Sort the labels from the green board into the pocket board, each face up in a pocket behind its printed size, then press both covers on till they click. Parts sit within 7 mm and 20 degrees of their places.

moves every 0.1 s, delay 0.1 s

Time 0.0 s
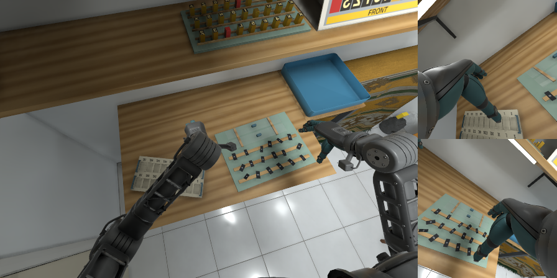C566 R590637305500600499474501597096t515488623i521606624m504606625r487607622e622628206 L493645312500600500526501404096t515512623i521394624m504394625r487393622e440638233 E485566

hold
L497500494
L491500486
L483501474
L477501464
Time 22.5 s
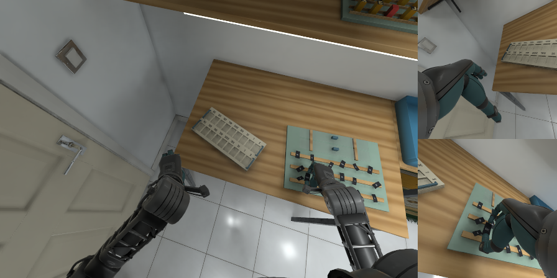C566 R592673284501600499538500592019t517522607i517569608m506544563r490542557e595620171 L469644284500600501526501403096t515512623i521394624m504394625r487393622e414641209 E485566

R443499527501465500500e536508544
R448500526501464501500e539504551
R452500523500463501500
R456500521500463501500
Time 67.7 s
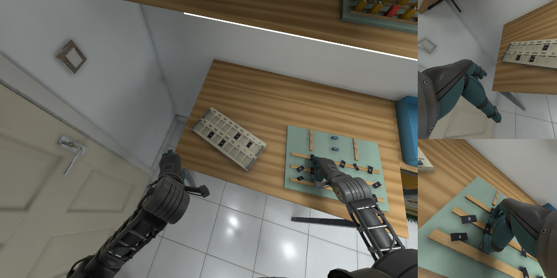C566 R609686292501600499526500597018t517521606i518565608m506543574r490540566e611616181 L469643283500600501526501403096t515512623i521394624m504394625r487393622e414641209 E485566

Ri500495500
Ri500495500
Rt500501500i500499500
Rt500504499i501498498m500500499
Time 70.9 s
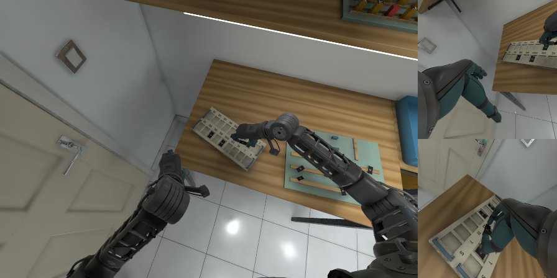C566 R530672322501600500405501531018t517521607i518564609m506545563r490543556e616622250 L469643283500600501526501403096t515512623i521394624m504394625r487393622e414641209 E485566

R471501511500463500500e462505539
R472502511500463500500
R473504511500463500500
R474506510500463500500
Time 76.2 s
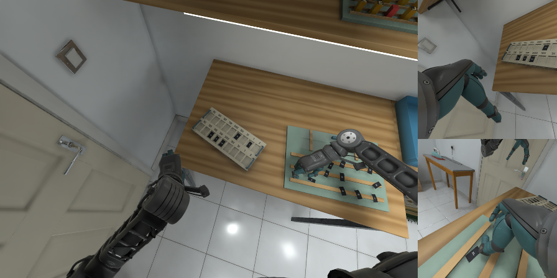C566 R593680285495593463401491490025t516519606i516575608m506543574r490541566e637598232 L469643284500600501526501403096t515512623i521394624m504394625r487393622e414641209 E485566

R505499498505504499500
R510497498510509498500
R518497496512514497500
R522498497513518497500e496506448
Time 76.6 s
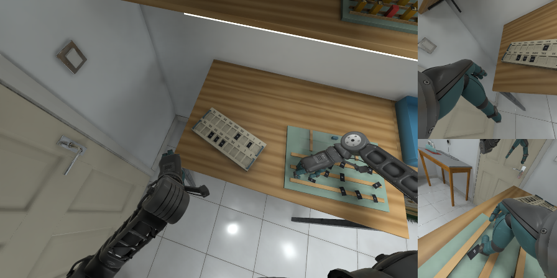C566 R596679284494596472400493498025t516519606i516575608m506543574r490541566e638596221 L469644283500600501526501403096t515512623i521394624m504394625r487393622e414641209 E485566

R523500497513518496500e487518445
R520502497512516495500e479525449
R513504498512512495500e476525458
R507505498511507495500e478520468
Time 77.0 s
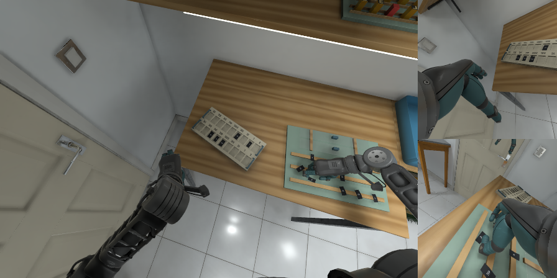C567 R610681282495599490402497519025t516519606i516575608m506543574r490541566e638603203 L474644280500600501527501404096t515512623i521394624m504394625r487393622e420642205 E485566

R503503499506503496500e486512483
R501501500502501498500
hold
hold
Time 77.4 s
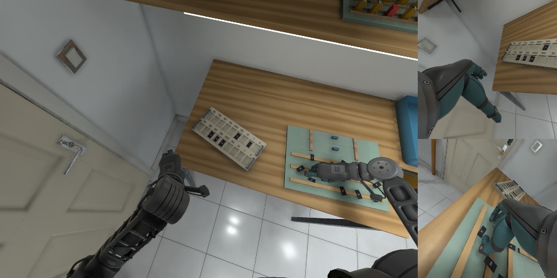C566 R607681283500600500404500527025t516519606i516575608m506543574r490541566e626608196 L469643284500600501526501403096t515512623i521394624m504394625r487393622e414641209 E485566

hold
hold
R500508500
R499515499500501500500
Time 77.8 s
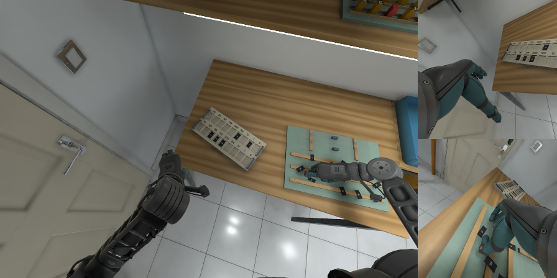C566 R607681283500600500404500527025t516519606i516575608m506543574r490541566e626608196 L469643283500600501526501403096t515512623i521394624m504394625r487393622e414641209 E485566

R499516499
R500512499
R501507500
hold
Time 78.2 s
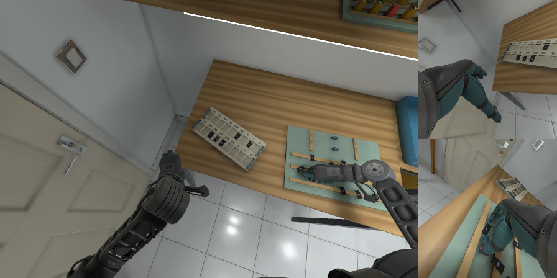C566 R607687283500600500404500527025t516519606i516575608m506543574r490541566e625610196 L469643283500600501526501403096t515512623i521394624m504394625r487393622e414641209 E485566

hold
hold
Rt500504500i500495500
hold
Ri501495500
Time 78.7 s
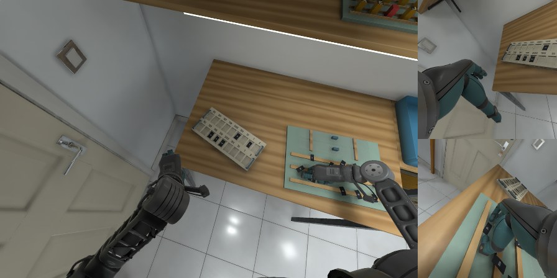C566 R607687283500600500404500527024t516520606i516574608m506543574r490541566e625610196 L469643284500600501526501403096t515512623i521394624m504394625r487393622e414641209 E485566

Ri501495500
Ri501495500
Rt501503500i500495500
Rt501504500i500495500
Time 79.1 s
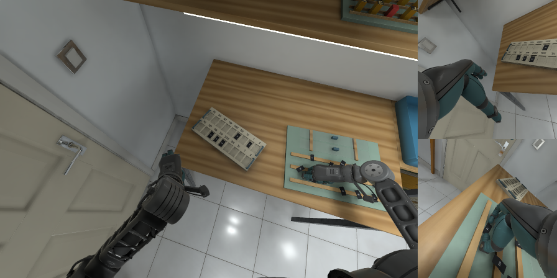C566 R607688283500600500404500527017t516523606i518567608m506543574r490541566e625610196 L469643283500600501526501403096t515512623i521394624m504394625r487393622e414641209 E485566

Rt500501500i500499500
Rt500503498i500497498m500500499r500500499
Rt500504498i501495498m500500497r500500497
Ri501495498
Rm500500497r500500497
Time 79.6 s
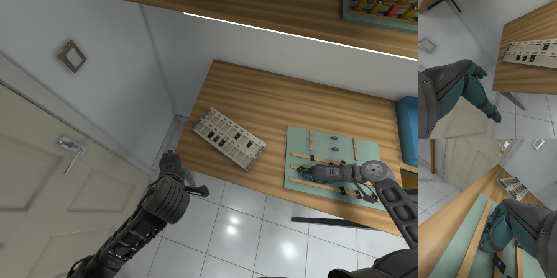C566 R607687283500600500404500527016t517524607i517567608m506543572r490541564e625610196 L469643284500600501526501403096t515512623i521394624m504394625r487393622e414641209 E485566

Rm500500497r500500497
Rm500500497
Rm500500497r500500497
R499497500
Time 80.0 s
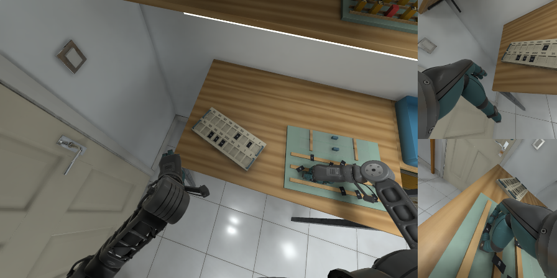C566 R607687283500600500404500527016t517524607i517567608m506543569r490541561e625610196 L469643283500600501526501403096t515512623i521394624m504394625r487393622e414641209 E485566

R499492500m500500497r500501497
R497484501500501500500
R493477503500503500500m500500497r500501498e496502493
R482473508500508500500e490509491
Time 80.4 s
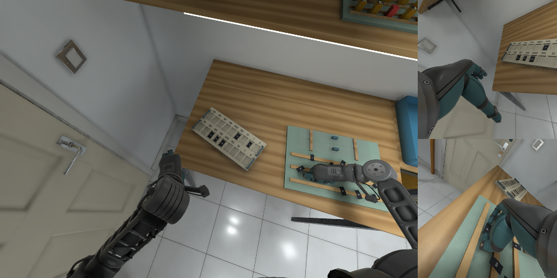C566 R606684283500600500404500528015t517525607i517567608m506543565r490541558e626609196 L469643283500600501526501403096t515512623i521394624m504394625r487393622e414641209 E485566

R466473513500514500500e489510492
R453478518500517500500m500501499r500501499
R446487521500516501500
R442494522500510501500
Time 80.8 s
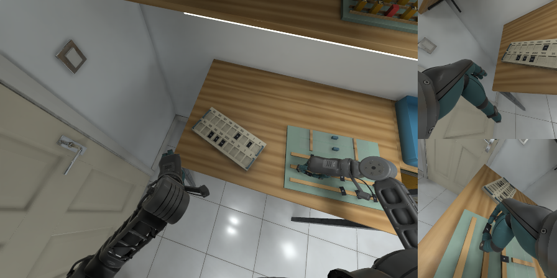C566 R593673288501600500410501544016t517525607i517567608m506544563r490542556e622613193 L469643283500600501526501403096t515512623i521394624m504394625r487393622e414641209 E485566

R441498522500502500500
R441499523500492500500
R442499522500481501500e508507561
R447500521500473501500e505505568
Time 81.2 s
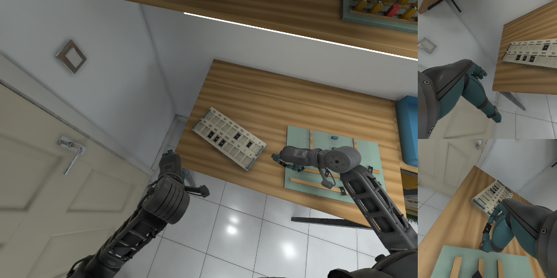C566 R565672299501600499410501544016t517525607i517567608m506544563r490543556e623620214 L469643283499600501526501403096t515512623i521394624m504394625r487393622e414641209 E485566

R454500518500468500500e495507567
R459501516500465500500
R463501514500464501500
R467502513500465501500
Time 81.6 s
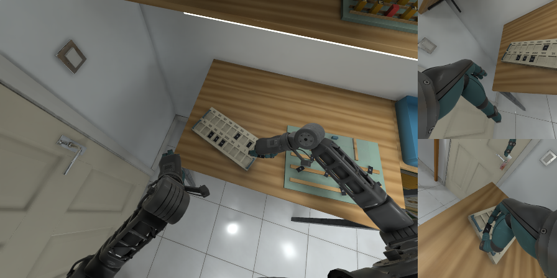C566 R547672306501600500400501505016t517525607i517567608m506544563r490543556e620622235 L469643283499600501526501403096t515512623i521394624m504394625r487393622e414641209 E485566

R468503512500465501500
R470505512500466500500
R473508511500468500500
R477510510500471500500
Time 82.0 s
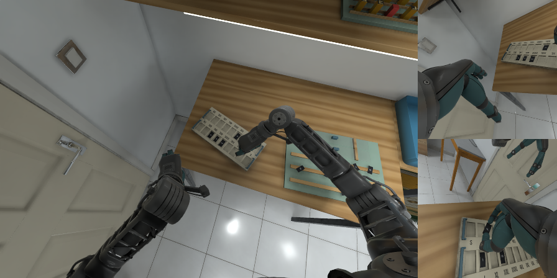C566 R532674312501600500414501449016t517525607i517567608m506544563r490543556e603626260 L469643284499600501526501403096t515512623i521394624m504394625r487393622e414641209 E485566

R481512508500476500500
R486512505501483500500
R492512503501490500500
R497510501500496500500
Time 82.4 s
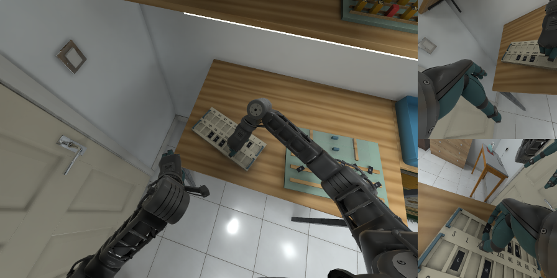C566 R525679315500600500435500424016t517525607i517567608m506544563r490543556e593627268 L469643284499600501526501403096t515512623i521394624m504394625r487393622e414641209 E485566

R499505500
R500501500500500500500
hold
hold
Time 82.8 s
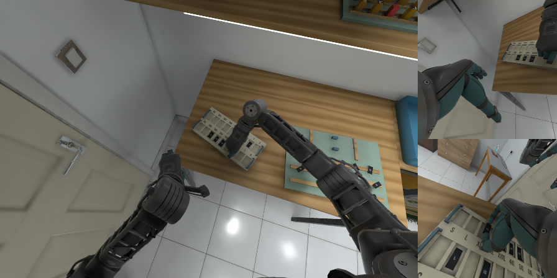C566 R524681315500600500436500423016t517525607i517567608m506544563r490543556e592627269 L469643284500600501526501403096t515512623i521394624m504394625r487393622e414641209 E485566

R499505500500497500500
R499509500500494500500
R499509500500495500500
R500507500500497500500
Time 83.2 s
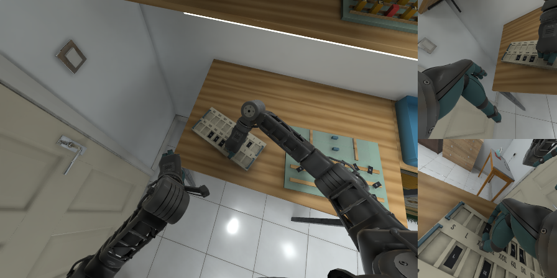C566 R524683315500600500441500420016t517525607i517567608m506544563r490543556e590627269 L469643283500600501526501403096t515512623i521394624m504394625r487393622e414641209 E485566

R500505500
Rt498503498m500501500
hold
hold
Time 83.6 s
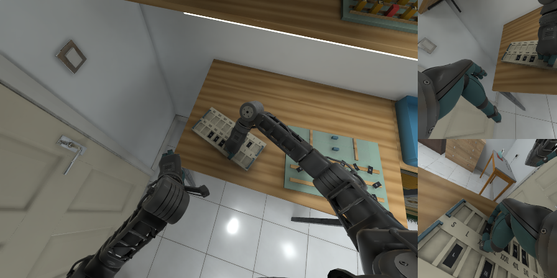C566 R524685315500600500442500419016t516525607i517567608m506545563r490543556e589627270 L469643283500600501526501403096t515512623i521394624m504394625r487393622e414641209 E485566

R500499500t500501499i500497499
Rt501500500i500499500m500499500
R500498500t501497500i500502500
R500496500t500495500i500504500
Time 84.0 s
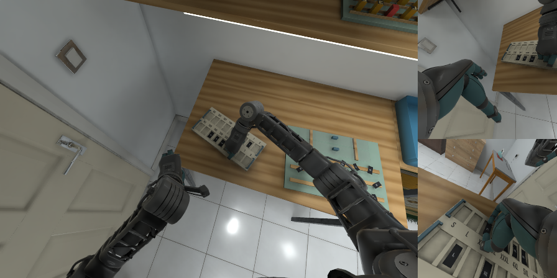C566 R524685315500600500442500419017t516524607i517567608m506545563r490543556e589627270 L469643283500600501526501403096t515512623i521394624m504394625r487393622e414641209 E485566

R500493500t499494500i499508500m500499503r500499502
R501489500500501500500t500496499i499506499m500500506r500499505
R507483499500507500500m500500507r500499506
R514480497500514500500m500500506r500499506
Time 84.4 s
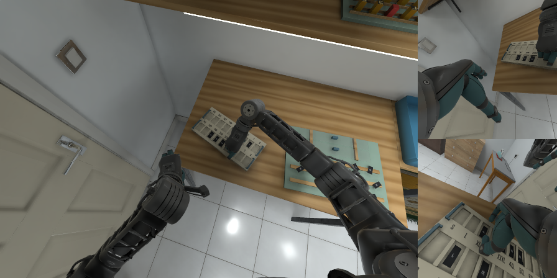C566 R524681315500600500440500420025t516518606i516574608m506544567r490542559e590627270 L469643284500600501526501403096t515512623i521394624m504394625r487393622e414641209 E485566

R523481496500522500500m500500505r500499505
R529485495499529500500r500499504
R534489495499534501500m500500502e541495462
R537493495500536501500e541493457
